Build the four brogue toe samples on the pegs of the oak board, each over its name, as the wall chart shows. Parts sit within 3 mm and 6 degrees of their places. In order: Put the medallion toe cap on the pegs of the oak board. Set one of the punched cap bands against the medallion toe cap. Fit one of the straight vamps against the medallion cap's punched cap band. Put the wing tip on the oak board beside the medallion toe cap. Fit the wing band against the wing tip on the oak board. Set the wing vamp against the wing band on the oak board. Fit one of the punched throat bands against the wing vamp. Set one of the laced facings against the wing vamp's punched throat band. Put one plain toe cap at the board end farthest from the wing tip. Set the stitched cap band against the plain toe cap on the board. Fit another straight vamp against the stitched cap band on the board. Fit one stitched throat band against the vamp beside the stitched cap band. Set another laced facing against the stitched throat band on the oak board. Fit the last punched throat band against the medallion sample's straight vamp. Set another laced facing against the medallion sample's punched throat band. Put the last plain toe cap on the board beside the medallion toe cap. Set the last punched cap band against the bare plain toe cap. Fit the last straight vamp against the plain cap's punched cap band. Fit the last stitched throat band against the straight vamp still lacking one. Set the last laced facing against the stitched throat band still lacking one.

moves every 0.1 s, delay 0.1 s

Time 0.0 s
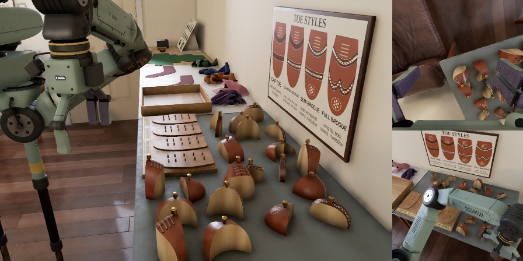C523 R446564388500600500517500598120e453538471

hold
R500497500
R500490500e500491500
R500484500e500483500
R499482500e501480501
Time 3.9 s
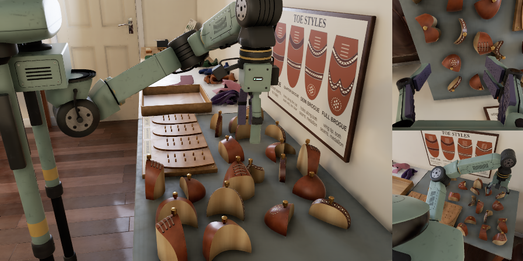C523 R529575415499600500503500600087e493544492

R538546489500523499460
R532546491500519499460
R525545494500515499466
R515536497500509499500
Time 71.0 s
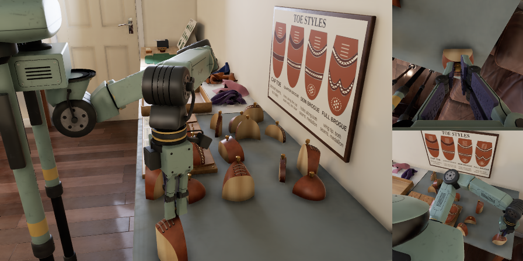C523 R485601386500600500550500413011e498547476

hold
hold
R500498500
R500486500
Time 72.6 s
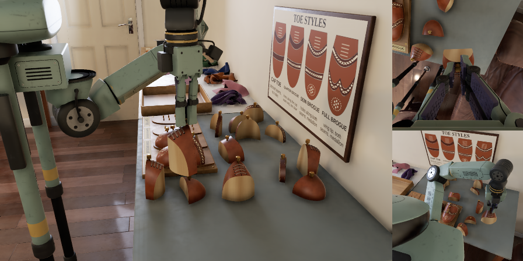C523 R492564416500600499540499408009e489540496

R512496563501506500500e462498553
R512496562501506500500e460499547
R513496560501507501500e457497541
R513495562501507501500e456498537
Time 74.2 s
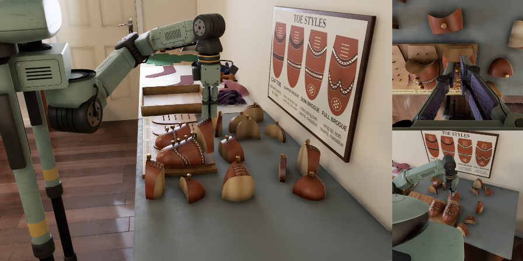C523 R506588486500600500515500401009e441550543

R500504500
hold
hold
R499500500500501500500
R498502499500502500500
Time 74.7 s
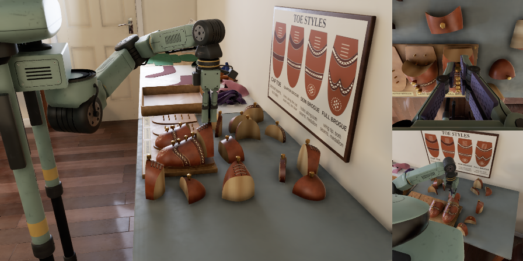C523 R506591486500600500515500401009e440551544

R497504499500503500500
R497504500
R498505500e496499501
R500505500e496496500
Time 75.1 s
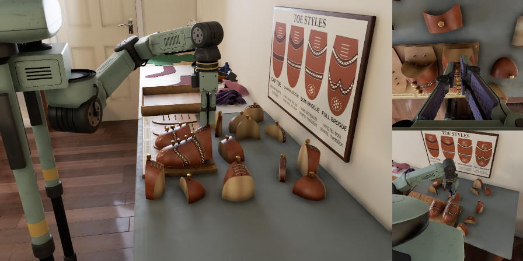C523 R505592485500600500512500401009e440552544

R500506500e497495499
R500505500e497495499
R500505500e497495499
R500504500e497496500
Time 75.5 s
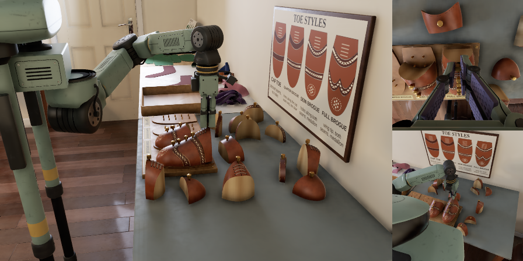C523 R505595485500600500512500401009e438551544

hold
hold
R500500500500501500500
hold
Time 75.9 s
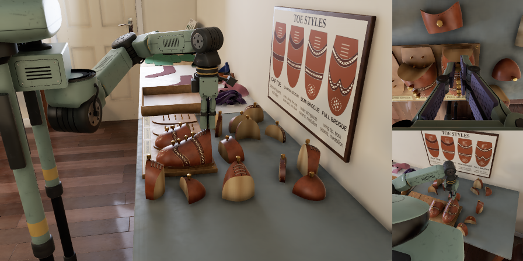C523 R505596485500600500512500401009e438550544

hold
R500500500500500500517
hold
hold
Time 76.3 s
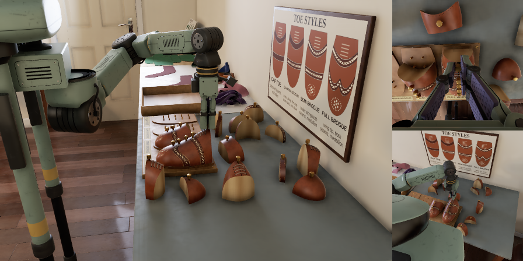C523 R505596485500600500511500401012e438550544

hold
hold
hold
R499493499
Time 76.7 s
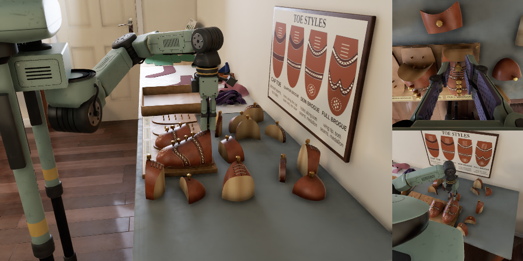C523 R505596485500600500511500401027e438550544

R499480497
R496475487500501500500
R491480471500503500500
R487492457500504500500
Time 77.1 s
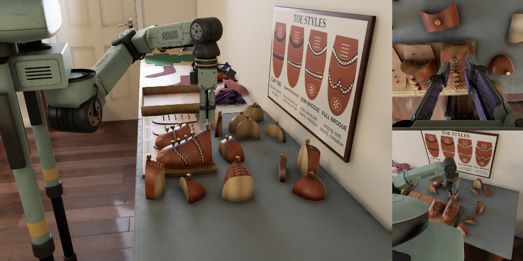C523 R504588482500600500510500400027e438546543

R484505448500505500500
R483515443500505500500e533495484
R482520442500505500500e544507482
R483524445499505500500e544509480
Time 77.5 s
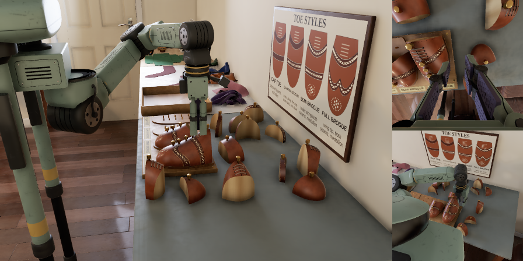C523 R497591459501600501503501400027e448541537

R486528453499505501500e538507480
R490529467e534517485
R495528482499502500500e524524494
R499520495e510517500
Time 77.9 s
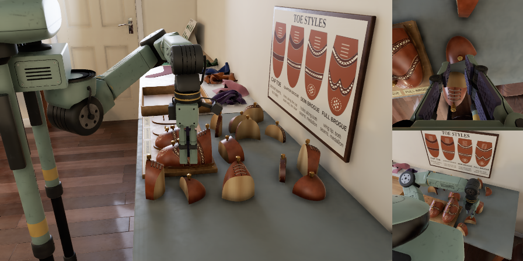C523 R492602442500600501497501400027e466546529

R499509499e502507501
Re500502500
hold
hold
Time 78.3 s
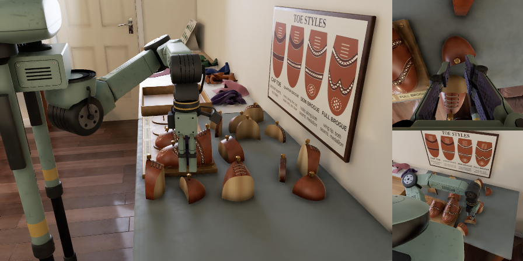C523 R491606441500600500497500400027e468550528

R501506501
R501513501
R500516500
R500515500
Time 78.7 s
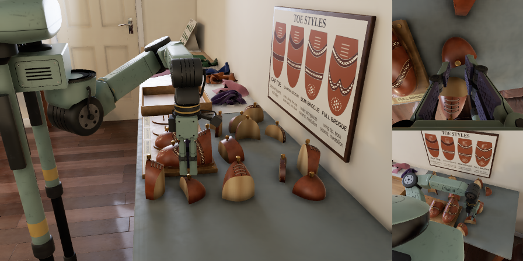C523 R492610441500600500497500400027e468551529

R500511500
R500507500
R500504500
hold
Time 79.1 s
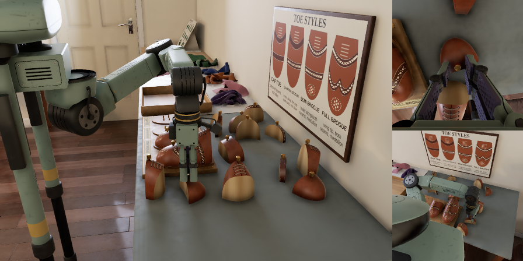C523 R492614441500600500497500400027e469553529

hold
hold
R500500500500499500474
hold
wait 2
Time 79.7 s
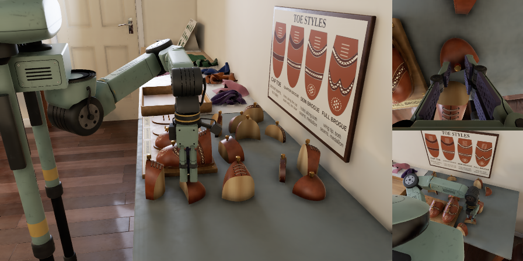C523 R492614441500600500497500400021e469553529

hold
hold
hold
hold
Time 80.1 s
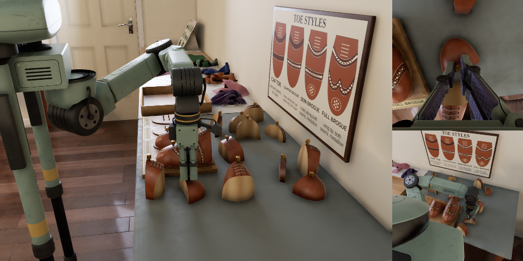C523 R492614441500600500497500400010e469553529

R500492500
R500478500
R500461500
R500447500
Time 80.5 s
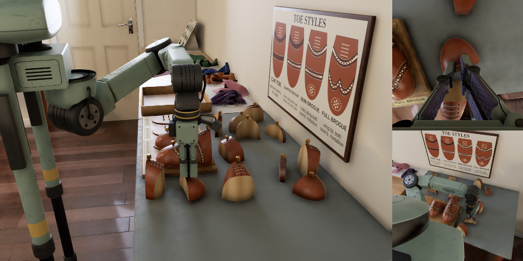C523 R492610441500600500497500400009e468551529

R500440501e494477494
R499439503501498501500e494478494
R497446513500491500500
R493461529500481500500
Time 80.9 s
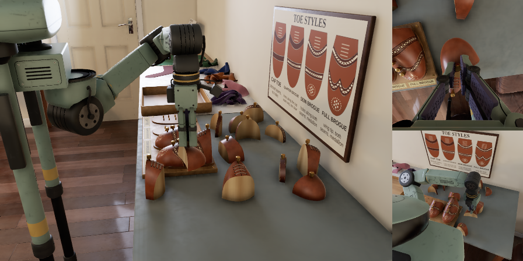C523 R492586442500600500498500400009e465542527

R490475545500471500500
R488484555501464501500
R486489560501461501500
R485492563500459501500e433504523
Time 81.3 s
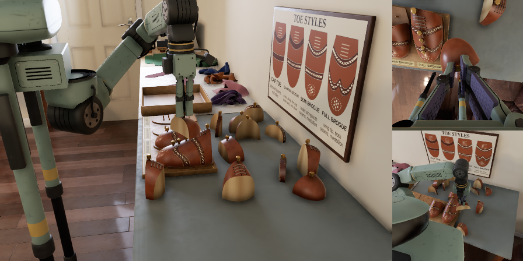C523 R488574459500600499535499406009e447538535

R486496563500458500500e434507517
R486499564501458500500e435506511
R485502564501458501500e437505505
R485504563501458501500e441504500
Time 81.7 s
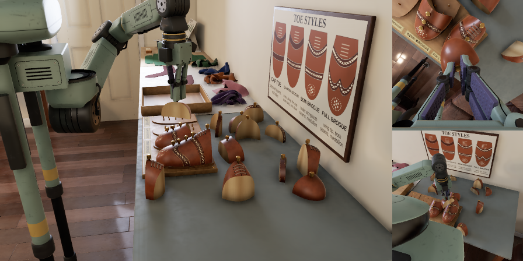C523 R482572485500600499582499443009e419540543

R486507562501459500500e447505496
R486509562501459500500e452504493
R486511562501459500500e458504492
R486513563501459500500
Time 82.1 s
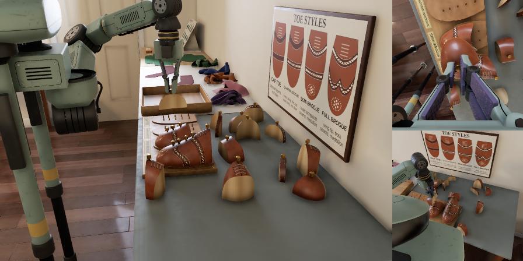C523 R475574511500600499600500499009e396542542

R486515563501459500500
R486516563501459500500
R486516561501460500500
R487516562501459500500
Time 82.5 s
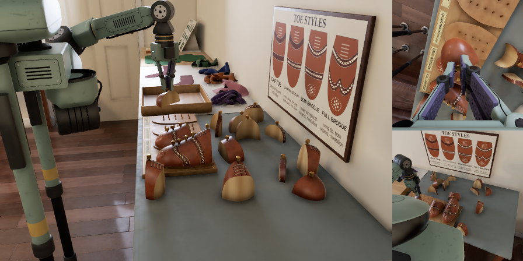C523 R469580537500600499584500555009e383543538

R487517561501460500500e492502497
R487519560501461500500e497504500
R489526549501468501500e500507503
R493534533501479501500
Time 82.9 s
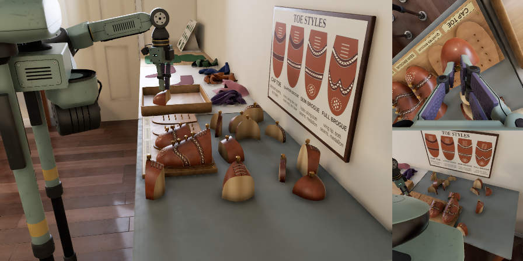C523 R464587562501600499540501592009e379544537

R497537516501489500500
R499532506
R500522501501499500500
R501509500
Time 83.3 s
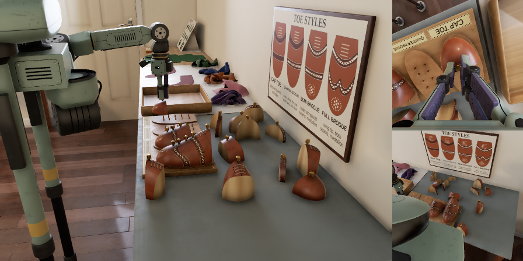C523 R461601571500600499520501598009e378549538

hold
hold
hold
R500501500
R501503500
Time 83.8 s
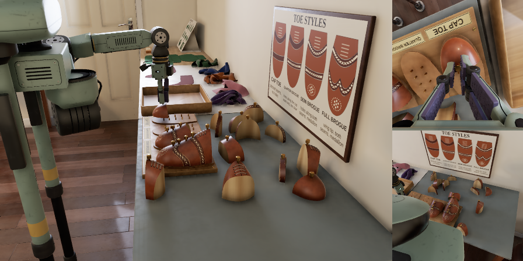C523 R462603571500600500520500598009e378550539

R501505500
R500506500
R500506500
R500505500
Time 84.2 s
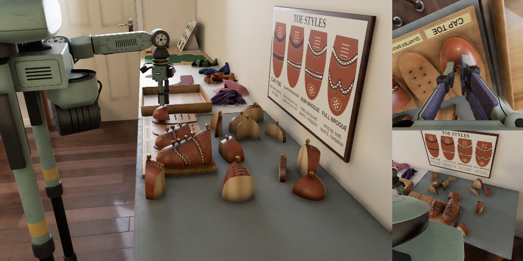C523 R462606571500600500520500598009e378551539

R500505500
R500506500
R500505500
hold
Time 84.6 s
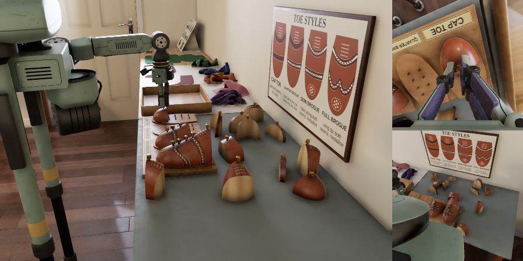C523 R462608571500600500520500598009e377552539

hold
hold
R500500500500500500517
hold
hold
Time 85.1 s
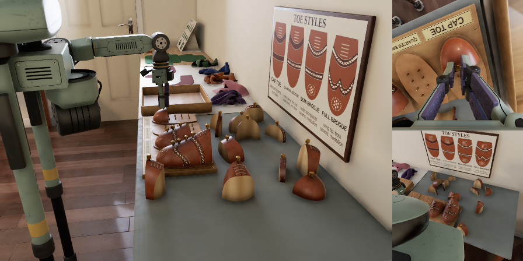C523 R462608571500600500520500598011e377552539

hold
hold
hold
R500496499
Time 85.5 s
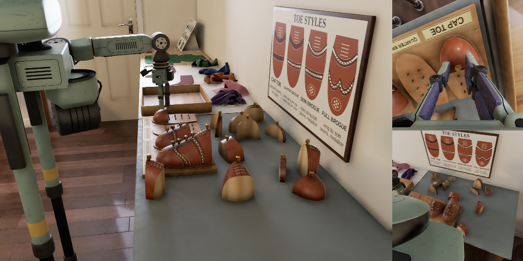C523 R462608571500600500520500598026e377552539

R502484497500502500500
R508475492500507500500
R519477481500515500500
R529485469500524500500
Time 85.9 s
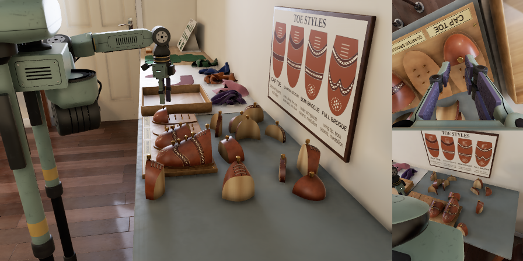C523 R464601569500600500527500596026e379550539

R537492461500531500500e526502511
R542496455500535500500
R544499453500537500500
R544499454500536500500
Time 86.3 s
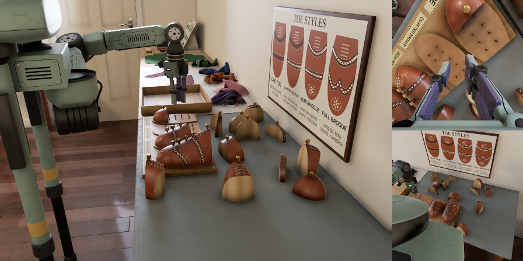C523 R480598552500600500566500575026e389549543

R544499454499537500500
R543499455499536500500
R544500454499536500500
R543500454500536500500
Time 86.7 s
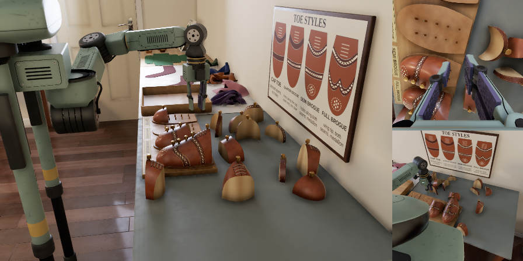C523 R499598532500600500595500530026e408549547

R542500455500536499500e553508499
R544500454500537499500
R544500454499536499500
R544500454500536500500
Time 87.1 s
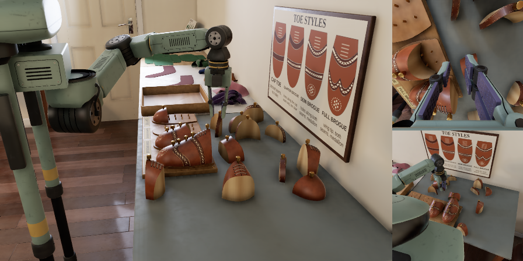C523 R517598513500600500597500477026e431551546

R543500454500536500500
R543500454500536499500
R543500455499536499500
R544500454499537499500
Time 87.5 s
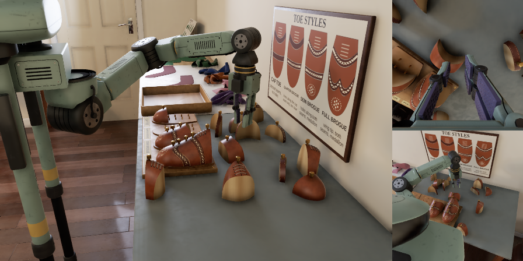C523 R535598493499600500572501431026e455552538

R544500454500536499500
R542501456500535499500
R538505460500532499500
R531511468500526499500
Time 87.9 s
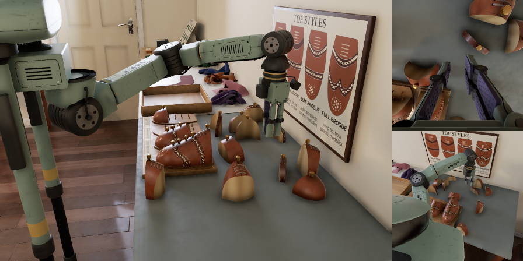C523 R553598474499600500528500404026e476554523

R520517481500516499500
R509517493500507499500
R503510499
hold
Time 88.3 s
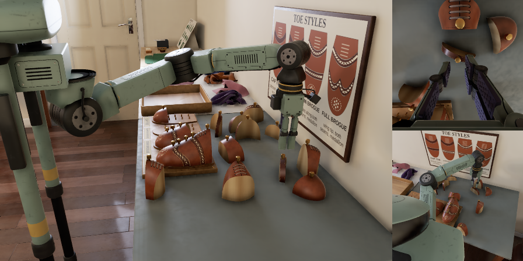C523 R560604467499600500508500400026e485558514

hold
hold
hold
R499506500
R499513500
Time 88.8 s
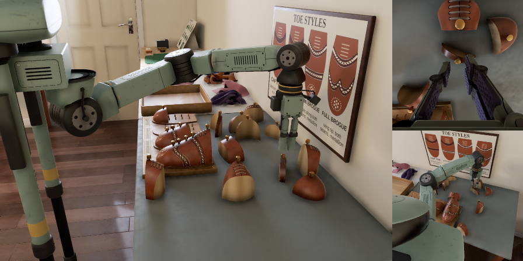C523 R560605467500600500508500400026e485558514

R499517501
R500515501
R500511500
R500508500
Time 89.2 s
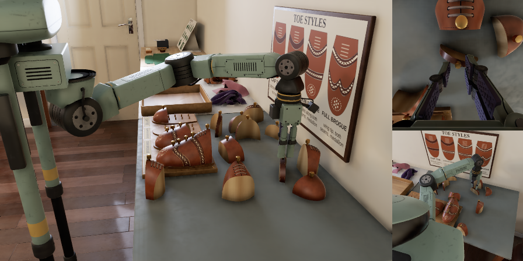C523 R560611467500600500508500400026e485561516

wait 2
R500500500
hold
R500500500500500500474
hold
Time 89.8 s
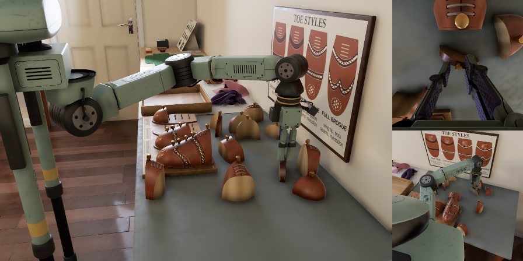C523 R560612467500600500508500400026e485562516

hold
hold
hold
hold
